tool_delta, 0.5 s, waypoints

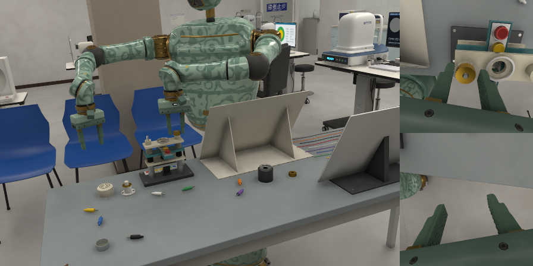R -433 458 1224, 0 100 -1, -76 -1 -65, 60. L -115 426 1217, -1 100 0, -98 -1 -19, 35. Base. Camera 603, -2 34 94, 100 7 0

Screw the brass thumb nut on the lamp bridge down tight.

R500500500 L500499500501500360500 B500500500
